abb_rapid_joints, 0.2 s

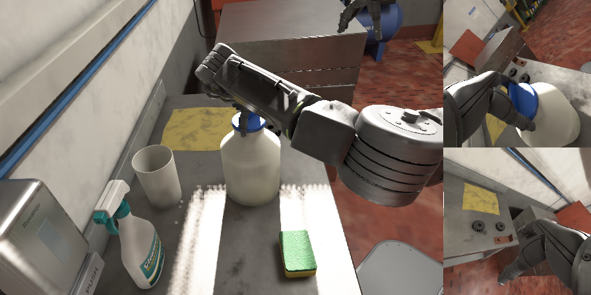R joints 152 7 -109 103 -68 70 -93, 403 68 334, 0 0 -100, 100 0 0, 81, tips 13 -10 103, 18 89 104, 3 90 105, -11 90 102, -24 88 86. L joints -22 108 24 88 139 -73 -64, 459 408 223, 2 0 -100, -44 90 -1, 72, tips 14 4 105, 20 -81 105, 4 -81 105, -9 -35 47, -18 -35 43. Torso joints 729. Camera 55 791 622, 62 -45 -65, -66 -75 -11
T_ROB_R: MoveAbsJ [152.2,7.2,-109.5,102.7,-67.6,70.3,-92.8], vmax, fine, tool0;
T_ROB_R: g_MoveTo 80.6;
T_ROB_R: Set_thumb [12.5,-10.3,103.3];
T_ROB_R: Set_index [17.8,89.0,104.3];
T_ROB_R: Set_middle [3.3,89.6,105.3];
T_ROB_R: Set_ring [-10.6,89.9,102.2];
T_ROB_R: Set_little [-23.7,87.8,85.8];
T_ROB_L: MoveAbsJ [-21.5,108.1,24.2,87.6,139.2,-73.1,-63.6], vmax, fine, tool0;
T_ROB_L: g_MoveTo 72.0;
T_ROB_L: Set_thumb [13.6,3.6,104.8];
T_ROB_L: Set_index [19.8,-80.8,105.4];
T_ROB_L: Set_middle [4.2,-81.1,105.0];
T_ROB_L: Set_ring [-8.7,-35.4,46.9];
T_ROB_L: Set_little [-18.1,-34.6,42.9];
Set_torso [729.0];

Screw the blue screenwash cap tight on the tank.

T_ROB_R: MoveAbsJ [151.9,6.9,-109.5,102.0,-67.6,70.4,-93.2], vmax, fine, tool0;
T_ROB_L: MoveAbsJ [-25.4,109.0,24.8,86.3,140.9,-73.5,-67.6], vmax, fine, tool0;
T_ROB_L: g_MoveTo 57.2;
T_ROB_L: Set_thumb [14.1,-33.5,102.8];
T_ROB_L: Set_index [18.4,-62.8,106.3];
T_ROB_L: Set_middle [5.4,-64.4,104.2];
T_ROB_L: Set_ring [-8.6,-36.3,46.9];
T_ROB_L: Set_little [-17.6,-34.2,43.7];
Set_torso [728.0];
